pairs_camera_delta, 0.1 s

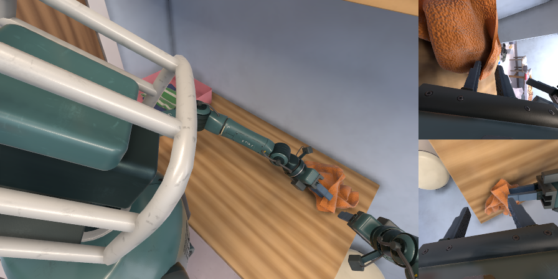R 400 238 612, 10 13 99, -72 -67 16, 71. L 384 184 745, 75 65 12, 17 -2 -98, 28. Base. Camera 1475, 2 -69 -72

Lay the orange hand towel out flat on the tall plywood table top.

R: position x=+0 y=+0 z=+0 | L: position x=+3 y=+5 z=-1
